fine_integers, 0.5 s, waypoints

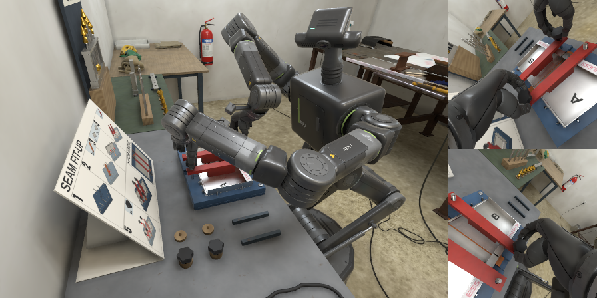R 377 -40 901, 0 0 -100, 13 -99 0, 31, tips 16 24 124, 24 69 126, 6 70 125, -10 43 56, -22 42 51. L 566 38 902, 0 0 -100, 21 98 0, 31, tips 14 -23 124, 24 -68 125, 6 -69 125, -10 -43 56, -22 -42 51. Base. Camera 677 658 1353, -28 -79 -55, -95 32 2
37705,-4044,90067,31310,2001,26,3072,1561,2393,12402,2354,6920,12556,625,7010,12524,-1043,4287,5571,-2194,4179,5100,56622,3767,90177,3322,31205,-52,3077,1442,-2301,12413,2405,-6839,12533,610,-6917,12530,-987,-4258,5635,-2162,-4179,5110,0,0,0

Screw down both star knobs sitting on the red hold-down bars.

37684,-3890,89956,31196,3405,-29,3629,1567,2151,12404,2302,7179,12552,639,7338,12558,-1066,4322,5547,-2121,4093,5173,56665,3878,90061,2033,31389,20,3664,1453,-2039,12413,2432,-7119,12528,611,-7161,12533,-998,-4274,5620,-2131,-4180,5100,2,2,-1
